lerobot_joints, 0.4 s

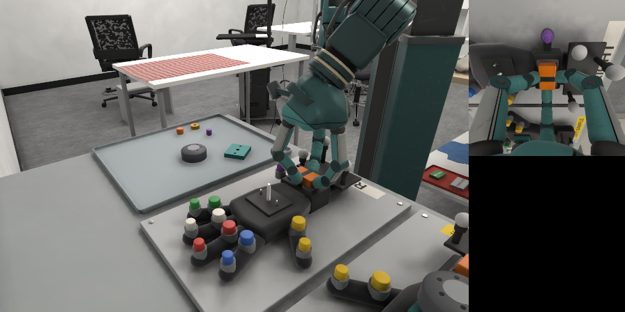R joints -90 18 97 -40 -101 -115, 149 406 66, 0 1 -100, -98 -22 0, 23, tips 0 -20 151, 18 11 151, -15 9 150. Torso joints 717. Base. Camera 211 845 332, 12 -88 -47, -99 -12 -3
{"j1.pos": -90.0, "j2.pos": 17.7, "j3.pos": 97.2, "j4.pos": -39.8, "j5.pos": -100.9, "j6.pos": -115.3, "grip.pos": 15, "thumb_x.pos": 0.0, "thumb_y.pos": -19.7, "thumb_z.pos": 150.7, "index_x.pos": 18.3, "index_y.pos": 10.6, "index_z.pos": 150.7, "middle_x.pos": -15.5, "middle_y.pos": 8.9, "middle_z.pos": 150.2, "t1.pos": 717.3, "forward.pos": 0.0, "left.pos": 0.0, "turn_left.pos": 0.0}

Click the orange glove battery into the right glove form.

{"j1.pos": -89.7, "j2.pos": 16.6, "j3.pos": 94.9, "j4.pos": -39.1, "j5.pos": -98.6, "j6.pos": -113.7, "grip.pos": 21, "thumb_x.pos": 0.0, "thumb_y.pos": 15.5, "thumb_z.pos": 126.4, "index_x.pos": -22.5, "index_y.pos": -16.3, "index_z.pos": 112.0, "middle_x.pos": 24.5, "middle_y.pos": -14.1, "middle_z.pos": 112.2, "t1.pos": 716.2, "forward.pos": 0.0, "left.pos": 0.0, "turn_left.pos": 0.0}
